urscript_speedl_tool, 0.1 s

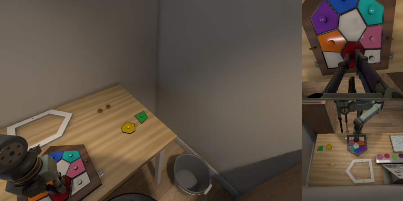R -308 488 122, 0 100 0, 85 0 53, 13. Base. Camera 532, 0 66 75, 100 0 0

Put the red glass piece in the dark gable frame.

speedl(in_tool([0.002, -0.004, 0.022, 0.00, 0.00, -0.04]), a=5)
rq_move(240)
set_base([0.000, 0.000, 0.00])
